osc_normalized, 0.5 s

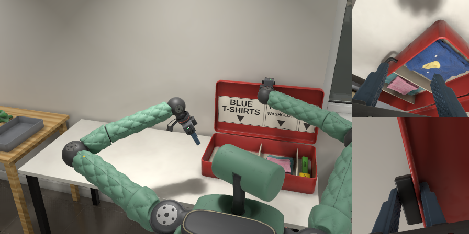R 1075 7 440, 100 1 -4, -4 0 -100, 27. L 629 304 280, 20 -41 -89, 88 47 -2, 59. Base. Camera -812 -110 1146, 84 30 -44, 33 -95 -3

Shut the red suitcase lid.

[-0.142, 0.000, 0.012, 0.002, -0.105, 0.000, 0.60, 0.000, 0.000, 0.000, 0.000, 0.000, 0.000, -0.08, 0.000, 0.000, 0.000]
